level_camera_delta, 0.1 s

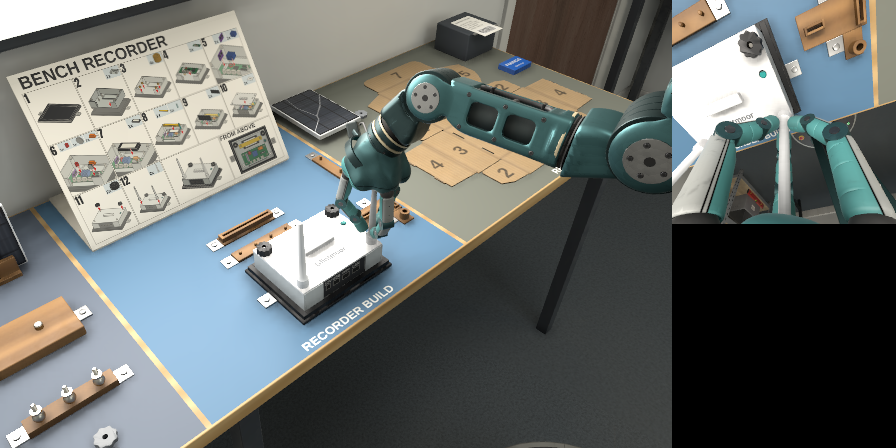R 62 598 697, 0 100 0, 99 0 -17, 11, tips 0 -15 152, 12 7 152, -10 6 152. Base. Camera 1486, 0 65 76, 100 -1 0

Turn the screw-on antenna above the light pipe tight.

R501501501500472500498t500500500i499500499m501500500 B500500500
